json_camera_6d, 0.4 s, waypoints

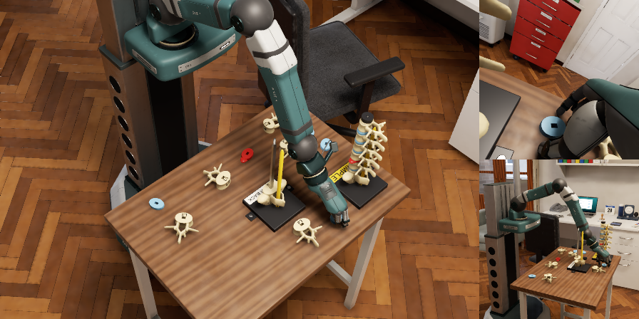R 261 150 1686, 18 53 83, 46 70 -55, 33, tips 15 14 124, 15 80 125, 6 43 71. Base. Camera 2183, 0 -63 -78
{"arm": {"position": [0.261, 0.150, 1.686], "rotation": [0.868, -0.481, 0.122, 0.462, 0.695, -0.550], "gripper": 0.033, "thumb": [0.015, 0.014, 0.124], "index": [0.015, 0.080, 0.125], "middle": [0.006, 0.043, 0.071]}, "base": [0.000, 0.000, 0.000]}

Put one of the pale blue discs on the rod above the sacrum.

{"arm": {"position": [0.261, 0.150, 1.686], "rotation": [0.866, -0.483, 0.125, 0.466, 0.694, -0.549], "gripper": 0.021, "thumb": [0.016, 0.025, 0.123], "index": [0.016, 0.069, 0.124], "middle": [0.006, 0.043, 0.072]}, "base": [0.000, 0.000, 0.000]}
